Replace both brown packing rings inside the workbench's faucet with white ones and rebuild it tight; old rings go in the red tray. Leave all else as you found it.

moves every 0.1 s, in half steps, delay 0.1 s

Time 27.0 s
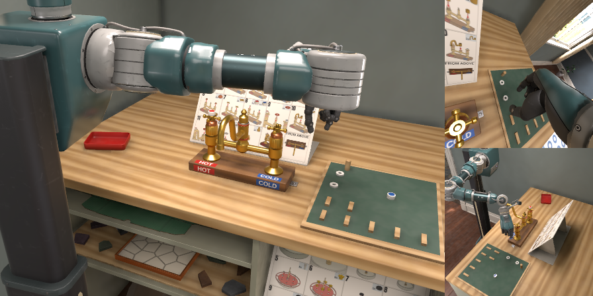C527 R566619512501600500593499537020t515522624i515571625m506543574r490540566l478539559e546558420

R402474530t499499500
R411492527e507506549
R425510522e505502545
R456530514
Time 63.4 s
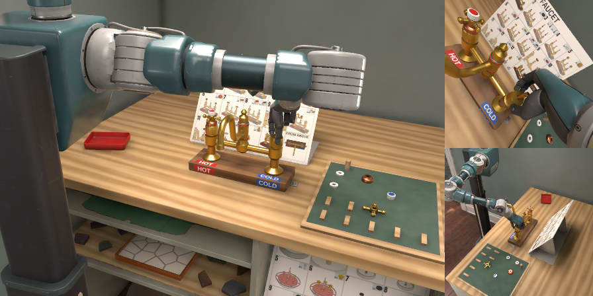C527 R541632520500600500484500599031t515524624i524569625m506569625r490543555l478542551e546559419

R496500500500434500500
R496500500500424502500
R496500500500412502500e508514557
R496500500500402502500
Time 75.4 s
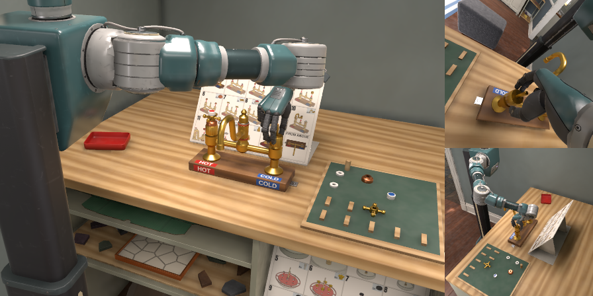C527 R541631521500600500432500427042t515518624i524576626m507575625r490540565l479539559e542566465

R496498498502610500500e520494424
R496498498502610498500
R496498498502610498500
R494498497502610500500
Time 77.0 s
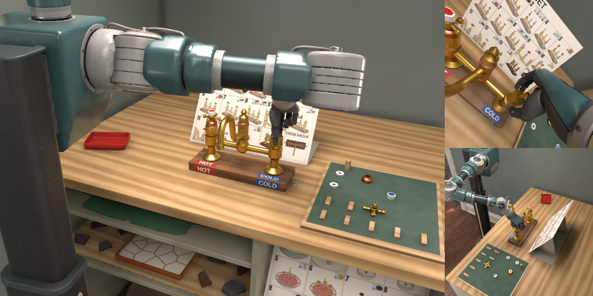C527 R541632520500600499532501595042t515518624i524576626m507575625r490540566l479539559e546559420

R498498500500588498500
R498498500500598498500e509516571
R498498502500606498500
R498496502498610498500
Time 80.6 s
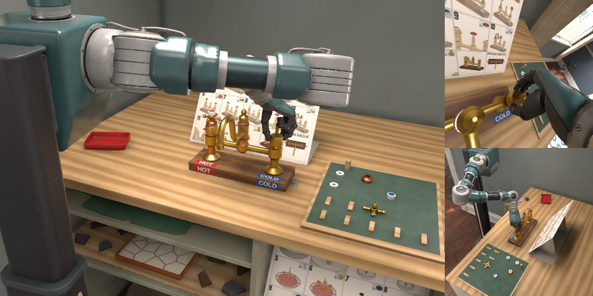C527 R541631521500600499586500552030t516523624i524568625m506569625r490541557l479540552e547562430

R498496498502406502500
R498498498502414502500
R498498500502424502500t499517496r500502499
R498496500502432502500
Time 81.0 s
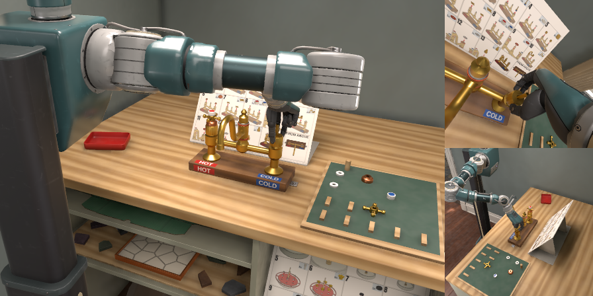C527 R541631521500600499541501591030t516524624i524568625m506569625r490542556l478541551e546559420

R498498500502436502500
R498496500502436502500
R498496500502436500500
R498496500500434500500
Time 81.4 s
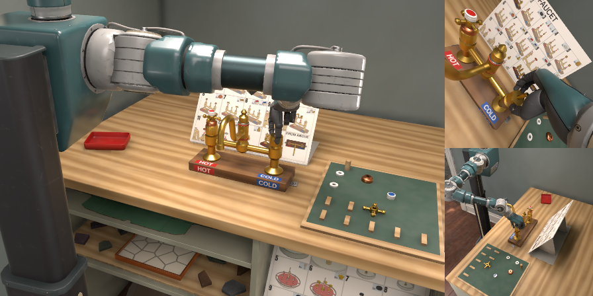C527 R541631520500600500487500599030t516523624i524568625m506569625r490543556l478541551e546559419

R498496500500428502500
R498496502500420502500
R498496502502412502500e508512561
R498494502500402502500
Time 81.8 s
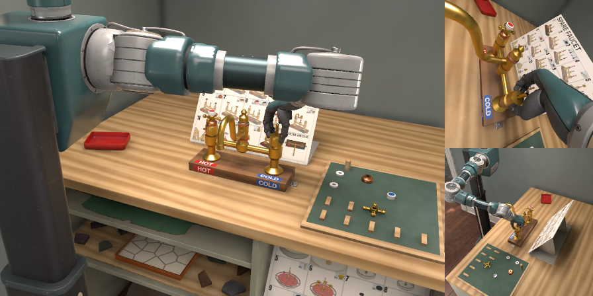C527 R541631520501600500444501583030t516524624i524568625m506569625r490543556l478541551e546561425

R498494502500408502500
R498494502500446502500
R496496500500482500500
hold
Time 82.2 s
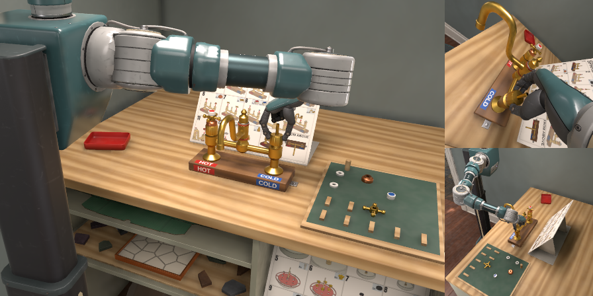C527 R542631521500600500408500539030t516524624i525569626m506569625r490543556l478541551e547564438

hold
hold
R496494500
R496490500
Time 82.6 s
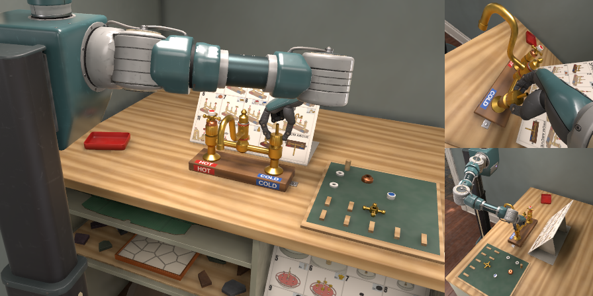C527 R541631521500600500407500537030t515524624i525569626m506570625r490543556l478541551e547564439

R496486500
R496484498
R496480498
R498474498e502488500
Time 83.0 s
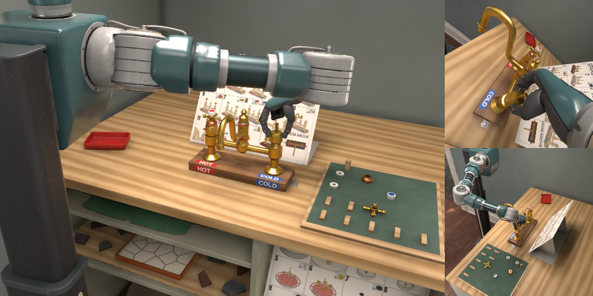C527 R541628521500600500407500537030t514524624i525568626m506570625r490543556l478541551e547563438

R498462498
R498450498
R496444498
R498442500500502500500
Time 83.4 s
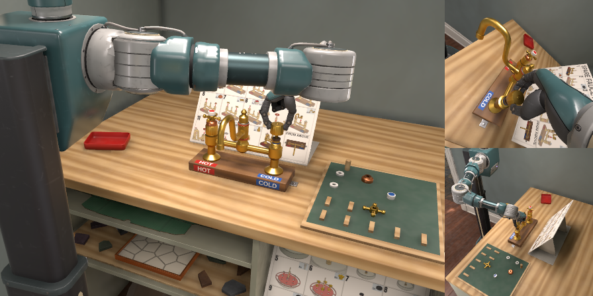C527 R541620521500600500407500538030t514524624i525568626m506570625r490543556l478541551e547561437

R507456495500512500500
R517470492500526500500
R528488487498534500500
R534498483500538500500
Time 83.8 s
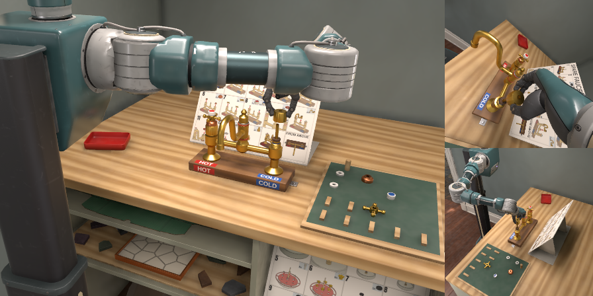C527 R544612520500600500413500549030t514524624i525568626m506570625r490543556l478541551e547559432

R536506484500538500500
R536510484500538498500
R534512485500538498500
R534512485500538500500i497491498m501492497
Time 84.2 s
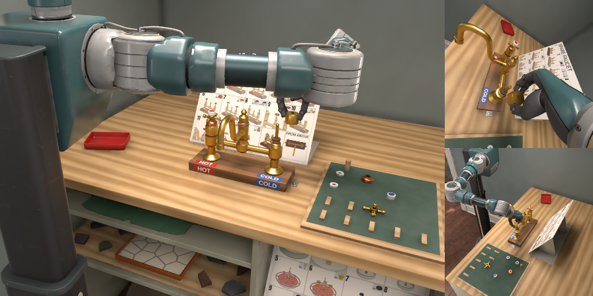C527 R553614517500600500430500571030t514524624i525568626m506570625r490543556l478541551e546559424

R534514483500538500500
R534514483500538498500
R532514485500538498500
R532516485500538498500
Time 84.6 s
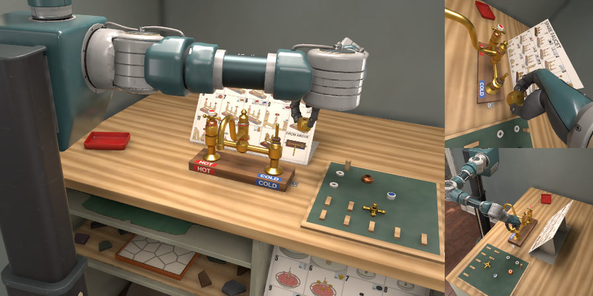C527 R561617514500600500453500588031t514524624i523569626m507570625r490543556l478541551e545558418

R532518485500538500500
R532518485500538500500
R532518485500538498500
R532516485500538498500
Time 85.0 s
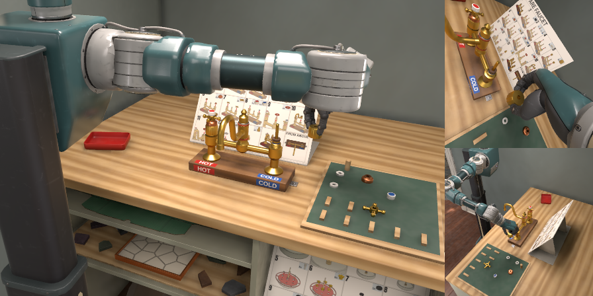C527 R568621511499600500480500598031t514524624i523569626m507570625r490543556l478541551e544557414

R532516485500538498500
R532518485500538498500
R530520485500538500500
R530520485500538500500
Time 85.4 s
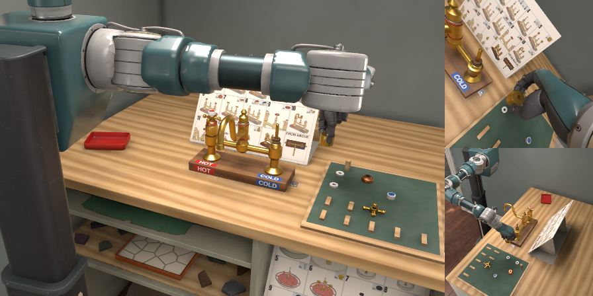C527 R575625508500600500504500600031t514524624i523569626m507570625r490543556l478541551e544556412

R532520485500540498500
R530520485500540498500t502516496
R530520487500538498500
R530520487500538498500
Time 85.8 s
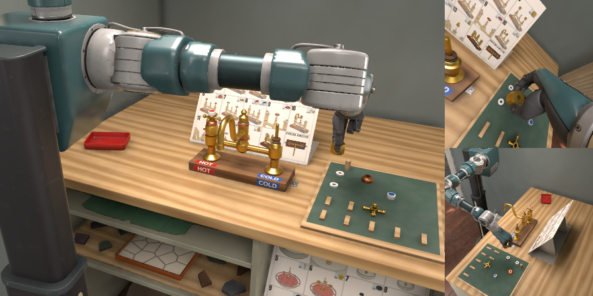C527 R582630505500600500533500594031t514524624i523569626m507570625r490543556l478541551e543556411

R530522487500538498500
R528522487500538500500
R528522487500538500500
R528524487500540498500
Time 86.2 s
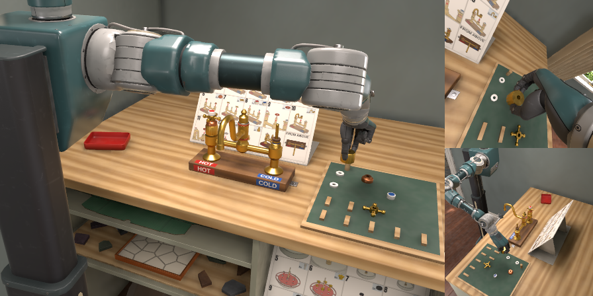C527 R590636503500600500560500580031t515524624i523569626m507570625r490543556l478541551e544557413

R528526487500540498500
R526526487500538500500
R523528488500538500500
R521528488500538498500
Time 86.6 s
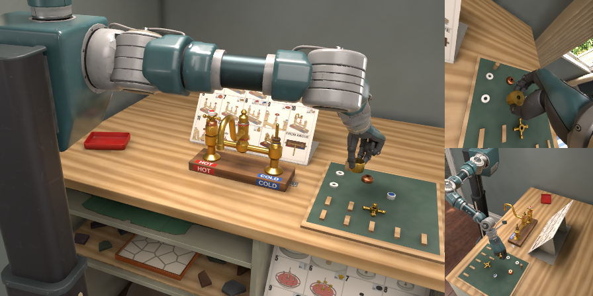C527 R596641500500600500578500562031t515524624i523569626m507570625r490543556l478541551e545558416

R517528492500536498500
R511530493498530500500
R502534496498518500500
R498538498
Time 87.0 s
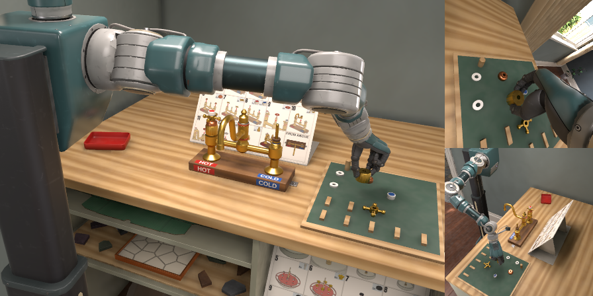C527 R600649499500600500592501539031t515524624i523569626m507570625r490543556l478541551e546562423

R496540498
R496536498e504512523
R496524498e502508518
R498512500e501506512
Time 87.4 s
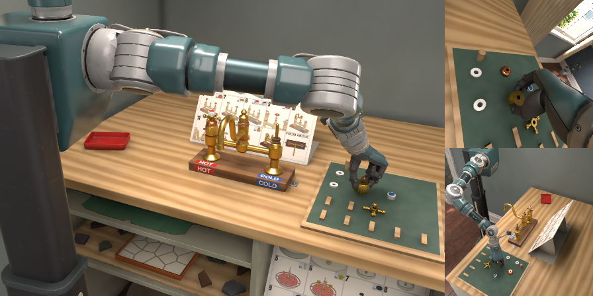C527 R600657498500600499593501538031t515524624i523569626m507570625r490543556l478541551e546564426

R496506498e501502508
hold
hold
hold
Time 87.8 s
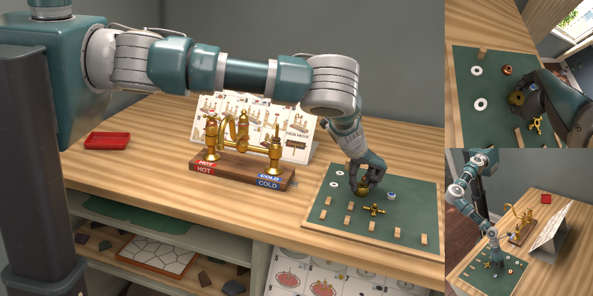C527 R600659499500600500593500538031t515523624i524569626m507570625r490543556l478541551e547564427

Rt500509498i500495499m500496499
Rt499500500i500499500m500499500
Rt500499500i500501500m500501500
Rt500499500i499502500m500502500
R496500498t500498500i499503500m500502500
Rt500498500i500503500m500503500
Rt500495500i500507500m500506500r500498504l500499502
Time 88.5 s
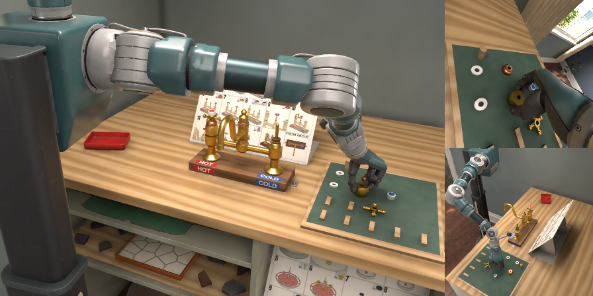C527 R600659499500600500593500538037t515520624i523572626m507573625r490543556l478541551e547564427

Ri500505500m500504500r500499503l501498505
Rr500498507l500499504
Rt500499500
R498490500r500500504l500500502
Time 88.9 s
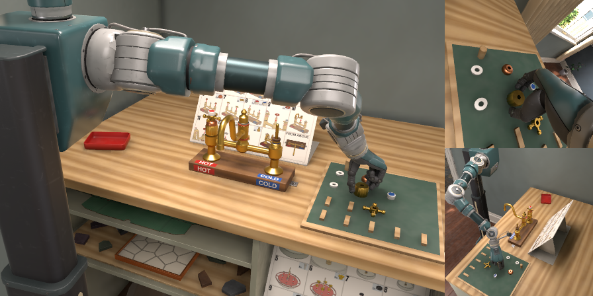C527 R600659499500600500593500538045t515516624i523577626m507577625r490541562l478540556e547564427

R498478500r500500502
R496460498i501500500r500500502
R496446498l500500502
R486436503r500500502
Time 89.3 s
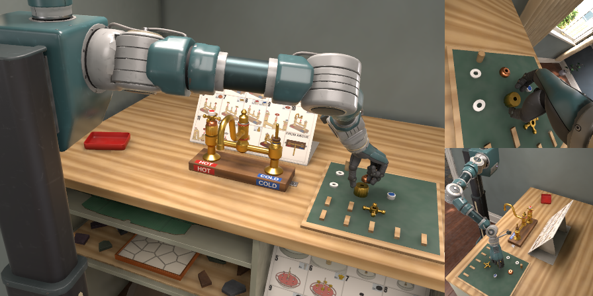C527 R600652499500600500593500537046t515516624i524577626m507577625r490541565l478540558e546562423

R467430511
R446432518l501500501
R429438525
R418444530500500500500l501499501
